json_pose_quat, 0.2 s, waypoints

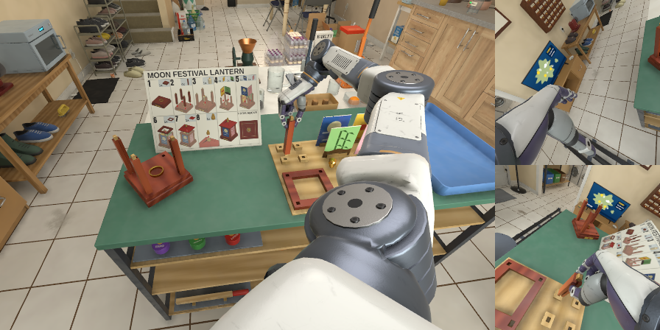R 367 -680 176, -15 14 -98, 71 70 -1, 5, tips 15 32 124, 17 61 125, 6 44 68, -10 40 60, -20 39 54. L 594 52 274, 0 0 -100, -100 0 0, 96, tips 15 12 123, 21 -106 124, 4 -106 125, -13 -107 122, -28 -104 102. Base. Head -54 44. Camera 98 -67 622, 42 -58 -69, -81 -58 0
{"right": {"position": [0.367, -0.680, 0.176], "rotation": [0.098, -0.383, -0.918, -0.036], "gripper": 0.005, "thumb": [0.015, 0.032, 0.124], "index": [0.017, 0.061, 0.125], "middle": [0.006, 0.044, 0.068], "ring": [-0.010, 0.040, 0.060], "little": [-0.020, 0.039, 0.054]}, "left": {"position": [0.594, 0.052, 0.274], "rotation": [0.000, 0.708, -0.707, 0.000], "gripper": 0.096, "thumb": [0.015, 0.012, 0.123], "index": [0.021, -0.106, 0.124], "middle": [0.004, -0.106, 0.125], "ring": [-0.013, -0.107, 0.122], "little": [-0.028, -0.104, 0.102]}, "base": [0.000, 0.000, 0.000], "head": [-0.947, 0.768]}

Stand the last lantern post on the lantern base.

{"right": {"position": [0.368, -0.679, 0.192], "rotation": [0.097, -0.385, -0.917, -0.040], "gripper": 0.000, "thumb": [0.017, 0.050, 0.118], "index": [0.019, 0.044, 0.119], "middle": [0.007, 0.044, 0.063], "ring": [-0.010, 0.040, 0.058], "little": [-0.021, 0.040, 0.052]}, "base": [0.000, 0.000, 0.001], "head": [-0.943, 0.766]}
